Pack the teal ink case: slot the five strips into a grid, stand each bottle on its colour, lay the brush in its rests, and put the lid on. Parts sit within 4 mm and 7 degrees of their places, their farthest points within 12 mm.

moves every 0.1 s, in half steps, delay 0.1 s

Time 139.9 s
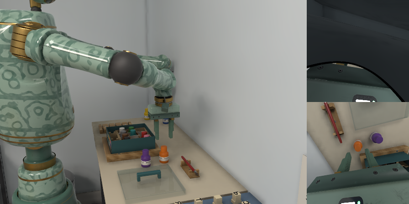C514 R507599511499600500403499474042e480523447 L513599632504600500526499403042e439531628

hold
L500500497
hold
hold
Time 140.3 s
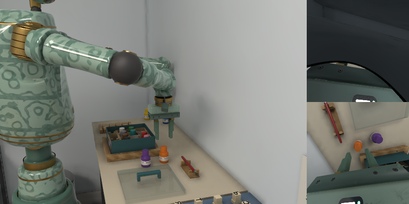C514 R507599511499600500403499474042e480523447 L513599631505600500526499403042e439531627

hold
R498508501
R498520501
R497536500
R499548498
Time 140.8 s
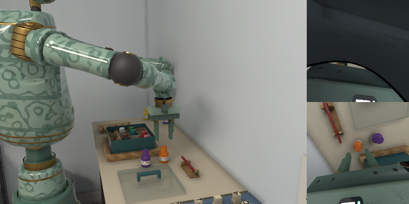C514 R507602511500600500403500474042e479526448 L513599631505600500526499403042e439531627

R500542500e493530508
R498528501
hold
R500502500
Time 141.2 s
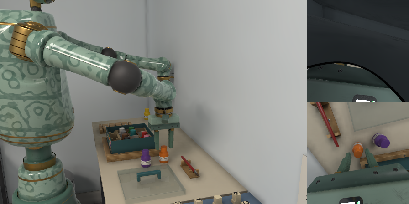C514 R507611511499600500403499474042e478530449 L513599631505600500526499403042e439531627

hold
R499500498500500500477
hold
hold
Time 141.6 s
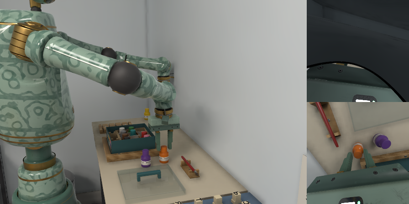C514 R507611511499600500403499474022e478530449 L513599631505600500526499403042e439531627

R498498501500500500495
hold
hold
R499498498
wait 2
R500484500
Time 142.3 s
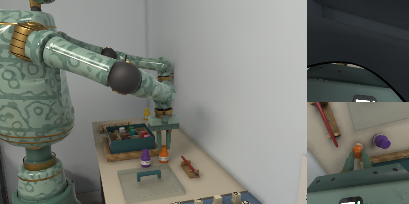C514 R507611511499600500403499474022e478530449 L513599631505600500526499403042e439531627

R498464501
R498434504
R493410510
R479404539
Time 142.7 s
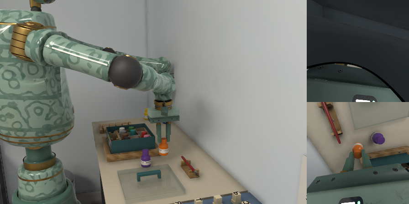C514 R506597512500600500403500474022e480523447 L513599631505600500526499403042e439531627

R460416570
R447446596
R442478609
R439494614
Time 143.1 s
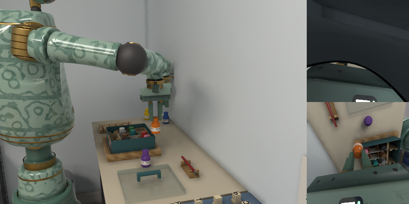C514 R496585531499600500403499474022e484519461 L513599631505600500526499403042e439531627

R439500612
R449516594
R460530573
R481536537e489534536
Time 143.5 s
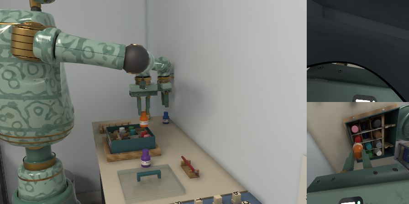C514 R485589552499600499403499474022e483522481 L513599631505600500526499403042e439531627

R494534509
R499522498
hold
hold
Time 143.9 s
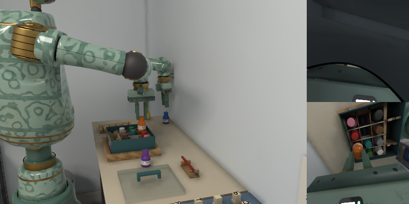C514 R484594553499600500403499474022e482526482 L513599631505600500526499403042e439531627

hold
hold
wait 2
R502510499 L499508496
R502524499500498500500 L500520493
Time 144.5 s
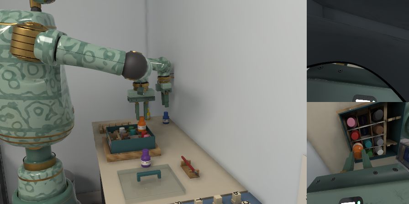C514 R484594553499600500403499474022e482527482 L513600631505600500526499403042e439532627

R500534500 L501536494
R500540500 L501548494
R500542500 L501542494
R497540500 L502528499
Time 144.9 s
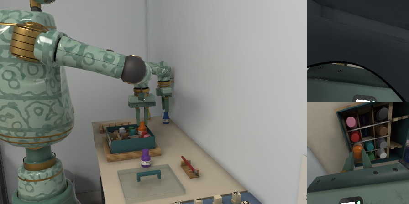C514 R485602553499600500404499473022e480531483 L513608630504600500526499403042e442535621

R497530500 L500512500
R499518498
R500506500
R500502500
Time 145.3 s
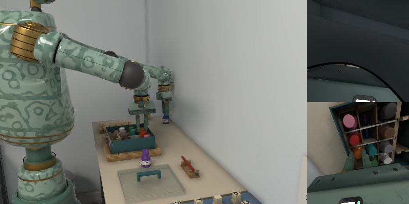C514 R485608553499600500404499473022e479534484 L514610630505600500526499403042e442535619

hold
hold
R500500500500500500510 L500500500500498500477
R500500500500500500504
L500498500500500500500
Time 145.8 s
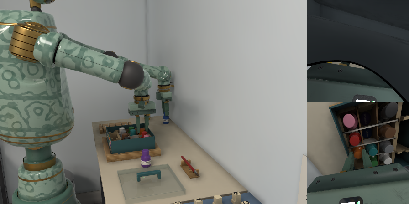C514 R485608553499600500404499473026e479534484 L514611630505600500526499404022e442535619

L500498500
R499500498
L499498498500500500496
hold
hold
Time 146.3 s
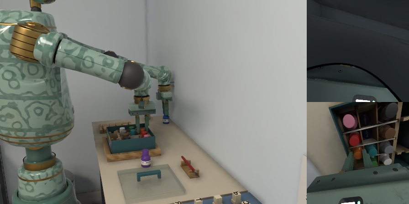C514 R485608553499600500404499473026e479534484 L514610630505600500526499403022e442535619

R498482501 L500484500
R499460498 L500466500
R500426490 L499440498
R501408474 L496418491
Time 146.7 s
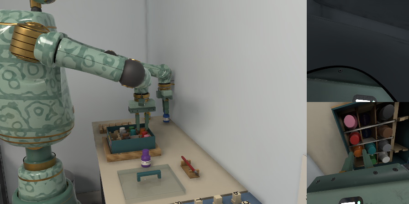C514 R485602553499600500404499473026e481529482 L514606630505600501526499403022e440533624

R509428433 L487406467e477470553
R515464391500500500516 L476412438e478472547
R520486367 L464438409500500500500e479484536
R517498364 L456470393
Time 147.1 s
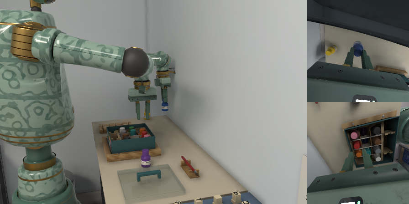C514 R487589536500600501404500473042e483521461 L510587620505600501526500403022e435528634

R518500365e471492376 L451490386
R520500367 L452498384
R518500365498500501500 L452500384
R517504367 L453500382
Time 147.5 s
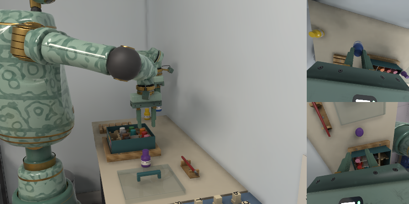C514 R492589503500600501404500473042e475519434 L498585593505600501526500403022e436529634

R516522385 L452500381
R511540409 L452500384
R507546447 L452500384
R502538483 L453498385
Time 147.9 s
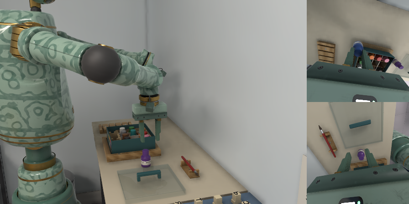C514 R495595484499600500404499473042e466519421 L489585570505600501526500403022e442529625

R500522497 L453498385
L454502387
L463516408
R498498501 L473532438498500501500e505528454
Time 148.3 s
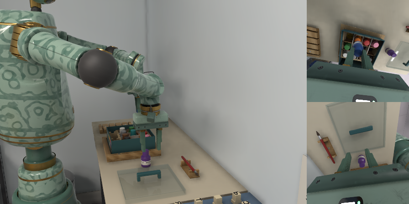C514 R495599483499600500404499473042e466520421 L479586546505600501526500403022e448529610

L486538468e497534472
L496530491e493526490
L500518500
hold
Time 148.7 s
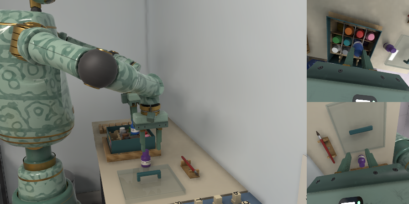C514 R495599483500600500404500473042e466520421 L477593540504600501526500403022e447535606

hold
L498498501
hold
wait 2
L497510500
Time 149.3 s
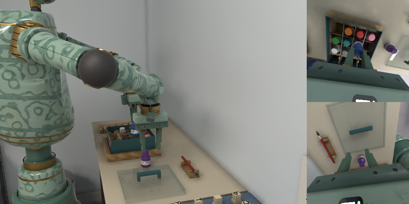C514 R495599483500600500404499473042e466520421 L477594540504600501526500403022e447535607

L496522501502502499500
L497532502
L497540502
L498542501
